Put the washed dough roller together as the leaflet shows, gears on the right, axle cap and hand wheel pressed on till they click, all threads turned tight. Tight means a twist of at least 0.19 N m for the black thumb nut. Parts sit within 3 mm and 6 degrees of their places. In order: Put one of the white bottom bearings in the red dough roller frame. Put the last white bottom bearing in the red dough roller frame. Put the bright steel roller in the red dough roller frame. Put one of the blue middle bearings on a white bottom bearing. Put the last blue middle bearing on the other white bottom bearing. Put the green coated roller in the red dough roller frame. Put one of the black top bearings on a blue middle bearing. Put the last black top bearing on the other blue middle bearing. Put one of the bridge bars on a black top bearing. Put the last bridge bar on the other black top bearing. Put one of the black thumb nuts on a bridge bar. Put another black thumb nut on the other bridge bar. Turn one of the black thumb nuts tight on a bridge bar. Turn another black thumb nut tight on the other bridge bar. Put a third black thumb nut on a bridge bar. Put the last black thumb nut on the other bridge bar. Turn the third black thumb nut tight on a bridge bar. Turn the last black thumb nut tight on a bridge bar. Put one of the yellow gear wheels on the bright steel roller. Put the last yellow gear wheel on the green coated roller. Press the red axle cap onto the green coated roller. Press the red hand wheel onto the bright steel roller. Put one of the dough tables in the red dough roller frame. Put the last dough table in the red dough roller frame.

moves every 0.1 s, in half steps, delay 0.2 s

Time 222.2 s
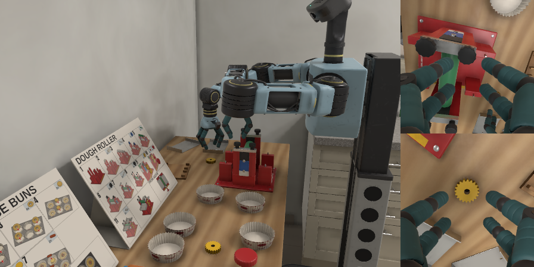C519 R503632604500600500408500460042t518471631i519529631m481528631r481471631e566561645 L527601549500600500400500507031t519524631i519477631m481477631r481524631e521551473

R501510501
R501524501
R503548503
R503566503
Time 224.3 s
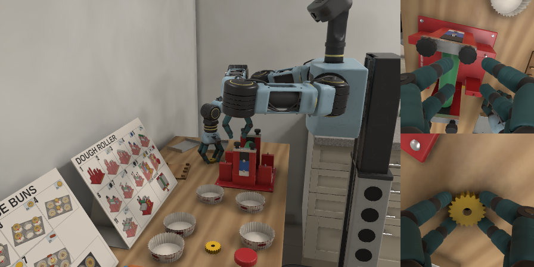C519 R503650605500600500408500461029t518475632i519520631m481519631r481480631e566570642 L527601549500600500400500507031t519524631i519477631m481477631r481524631e521551473

Rt500501500i500498499m500497499r500503499
Rt500504498i500493497m500493497r500509497
R501502499
R501492499t500504499i500493498m500494498r500507498
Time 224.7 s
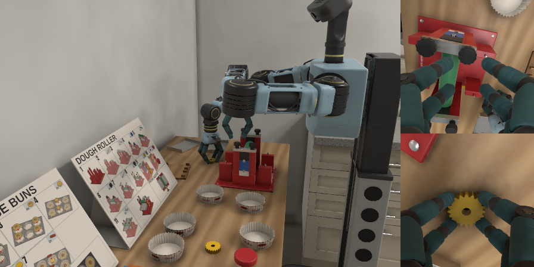C519 R503650605499600500408499461025t518478631i519519631m481517631r481480631e566570642 L527601549500600500400500507031t519524631i519477631m481477631r481524631e521551473

R504476498497500500500i500494499e502486507
R511452499492504500500e509472522
R524434503479514500500e527470544
R554442509452532499500
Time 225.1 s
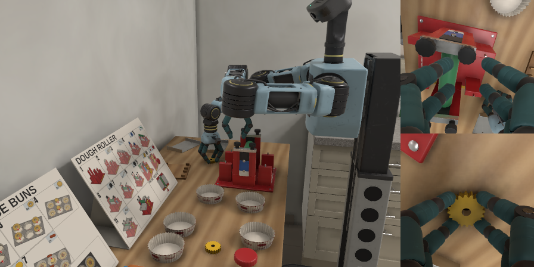C519 R503649605499600500408499461022t518480630i519518631m481516630r481482631e566568643 L527601549500600500400500507031t519524631i519477631m481477631r481524631e521551473

R583458513425552496500
R607478516401564493500
R618486519389570488500
R623490520383570480500
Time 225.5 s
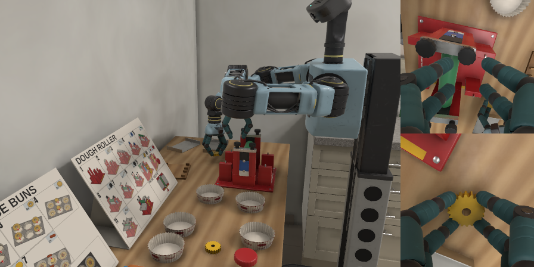C519 R511641605497597474403492479022t518480630i519518631m481515630r481482631e581569658 L527601549500600500400500507031t519524631i519477631m481477631r481524631e521551473

R624490518381566473500
R621492519378556464500
R617494517379548460500
R603494515388538463500e582550491
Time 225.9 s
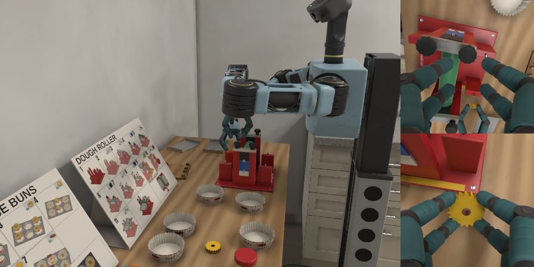C519 R530639606488565425402503518022t518480631i519518631m481515630r481482631e608575668 L527601549500600500400500507031t519524631i519477631m481477631r481524631e521551473

R590494509399532465500e574568475
R569496498419524472500e565576467
R546498482442516480500e548566468
R524500476467510489500e527546476
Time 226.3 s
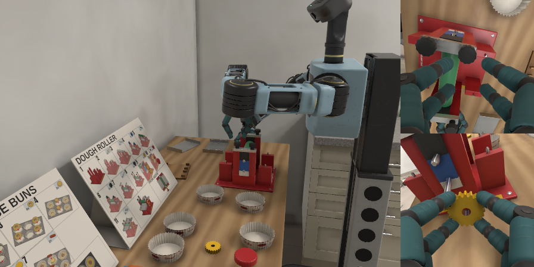C519 R546637607479517404411536526022t519480631i519518631m481516631r481482631e621583666 L527601550500600500400500507031t519524631i519477631m481477631r481524631e521551473

hold
R504500487
hold
hold
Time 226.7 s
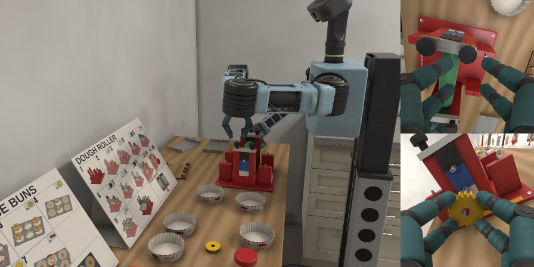C519 R550636605474500403415547523022t519480631i519518631m481516631r481482631e624589663 L527601549500600500400500507031t519524631i519477631m481477631r481524631e521551473

hold
hold
hold
R500498497
hold
R501498496
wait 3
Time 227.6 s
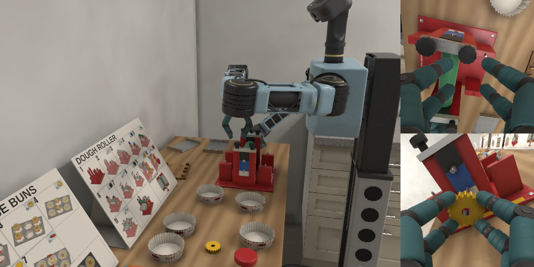C519 R550636604474500404415547523022t519480631i519518631m481516631r481482631e624589663 L527601549500600500400500507031t519524631i519477631m481477631r481524631e521551473

R500498497503500508500
R498498496505500518500e507516490
R498498493507500528500
R498498490509500535500e513528482
R497498486507500528500e511526483
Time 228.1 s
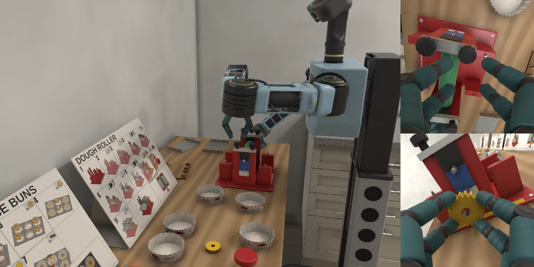C519 R550636604474500404413542524022t519480631i519518631m481516631r481482631e625590662 L527601549500600500400500507031t519524631i519477631m481477631r481524631e521551473

R496498480505500518500e509524484
R493498469e505526483
R491500459e505530480
R488498448e503534476
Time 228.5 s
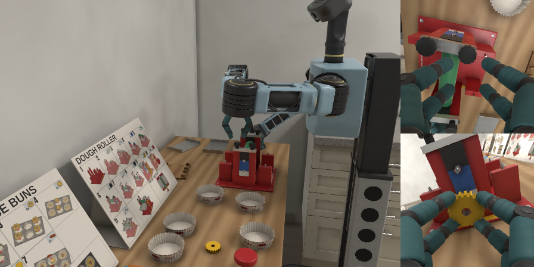C519 R549636602474500403407529525022t519480631i519518631m481516631r481482631e627594659 L527601549500600500400500507031t519524631i519477631m481477631r481524631e521551473

R488498445e502536472
R488498451e500532473
R491498462e502526477
R495498476
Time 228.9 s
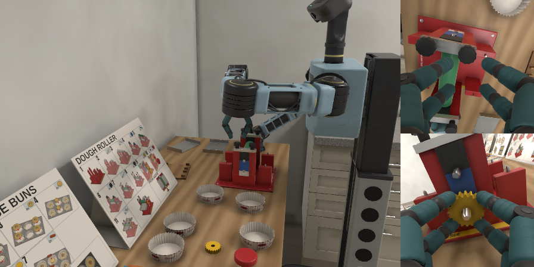C519 R547636594474500403407528525022t519480631i519518631m481516631r481482631e627599655 L527601549500600500400500507031t519524631i519477631m481477631r481524631e521551473

hold
hold
hold
hold
